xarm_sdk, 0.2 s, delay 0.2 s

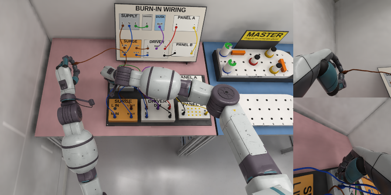R 824 134 93, 12 -18 -98, 83 55 0, 0, tips 22 47 153, 33 64 154, 9 69 155. L 845 305 304, 86 -31 -41, -50 -31 -81, 0, tips 25 -45 133, 29 -70 136, 9 -56 78. Base. Camera 216 198 1201, 38 -18 -91, -28 -96 7
right.set_servo_cartesian([824.4, 134.1, 92.6, -179.8, 12.4, 123.5])
right.set_gripper_position(0)
right.move_thumb(22.2, 46.9, 152.9)
right.move_index(33.1, 63.6, 154.0)
right.move_middle(9.3, 69.4, 154.7)
left.set_servo_cartesian([844.6, 305.2, 303.6, -116.8, -24.7, -97.9])
left.set_gripper_position(0)
left.move_thumb(24.7, -45.4, 132.6)
left.move_index(28.5, -69.6, 135.6)
left.move_middle(8.7, -56.2, 78.4)
base.move(0.0, 0.0, 0.0)

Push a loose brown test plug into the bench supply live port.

right.set_servo_cartesian([825.2, 133.7, 84.4, -179.9, 12.5, 123.5])
right.move_thumb(22.0, 55.0, 150.5)
right.move_index(32.3, 60.8, 153.0)
right.move_middle(8.6, 63.6, 152.2)
left.set_servo_cartesian([844.4, 305.1, 303.3, -116.8, -24.7, -97.9])
left.move_thumb(25.9, -58.1, 126.5)
left.move_index(30.0, -56.6, 127.9)
left.move_middle(8.7, -56.2, 78.3)
